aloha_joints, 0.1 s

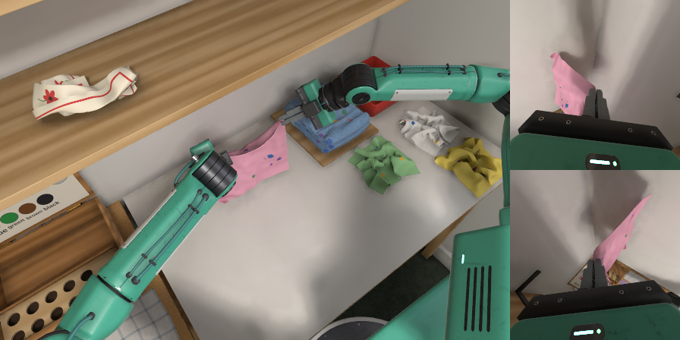R joints 110 47 -97 106 96 -41 -48, 661 -92 258, 51 63 -59, -72 -8 -69, 3. L joints 113 43 -96 111 72 -66 -18, 655 133 255, 68 -21 -70, 72 3 69, 2. Torso joints 475. Base. Camera 134 279 938, 52 -26 -81, -53 -84 -7
[1.970, 0.759, -1.671, 1.946, 1.250, -1.148, -0.316, 0.02, 1.917, 0.813, -1.688, 1.844, 1.667, -0.711, -0.829, 0.02, 0.475, 0.000, 0.000, 0.000]

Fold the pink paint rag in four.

[1.986, 0.767, -1.652, 1.964, 1.322, -1.186, -0.320, 0.00, 1.938, 0.824, -1.680, 1.874, 1.698, -0.763, -0.790, 0.00, 0.475, 0.000, 0.000, 0.000]
